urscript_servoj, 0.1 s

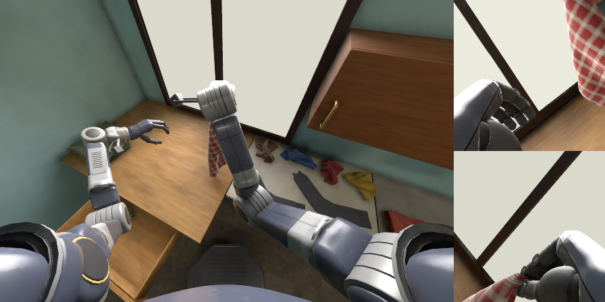R joints -38 51 0 94 -33 -89 21, 571 34 1200, 41 -1 -91, 91 -1 41, 0, tips 16 42 126, 23 52 126, 4 52 128, -13 47 121, -28 49 110. L joints 43 41 -17 60 80 -84 -69, 589 296 1019, 28 -48 -83, -60 59 -55, 42, tips 15 -19 124, 21 -75 125, 4 -75 125, -12 -76 121, -28 -78 109. Torso joints 674. Base. Head 0 52. Camera 109 2 1528, 61 0 -79, 0 -100 0
servoj([-0.6569, 0.8827, 0.0039, 1.6371, -0.5749, -1.5602, 0.3649]) # right
rq_move(255) # right
set_thumb([0.016, 0.042, 0.126]) # right
set_index([0.023, 0.052, 0.126]) # right
set_middle([0.004, 0.052, 0.128]) # right
set_ring([-0.013, 0.047, 0.121]) # right
set_little([-0.028, 0.049, 0.110]) # right
servoj([0.7433, 0.7198, -0.2928, 1.0553, 1.3986, -1.4600, -1.2114]) # left
rq_move(144) # left
set_thumb([0.015, -0.019, 0.124]) # left
set_index([0.021, -0.075, 0.125]) # left
set_middle([0.004, -0.075, 0.125]) # left
set_ring([-0.012, -0.076, 0.121]) # left
set_little([-0.028, -0.078, 0.109]) # left
set_torso([0.674])
set_base([0.000, 0.000, 0.0000])
set_head([0.0012, 0.9060])

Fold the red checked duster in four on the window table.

servoj([-0.6775, 0.9057, -0.0115, 1.6318, -0.5913, -1.5745, 0.3738]) # right
set_thumb([0.020, 0.085, 0.103]) # right
set_index([0.018, 0.029, 0.115]) # right
set_middle([0.005, 0.036, 0.119]) # right
set_ring([-0.013, 0.047, 0.122]) # right
set_little([-0.028, 0.049, 0.109]) # right
servoj([0.7672, 0.7170, -0.2774, 1.0178, 1.4280, -1.5029, -1.2598]) # left
rq_move(145) # left
set_index([0.021, -0.076, 0.125]) # left
set_middle([0.004, -0.075, 0.126]) # left
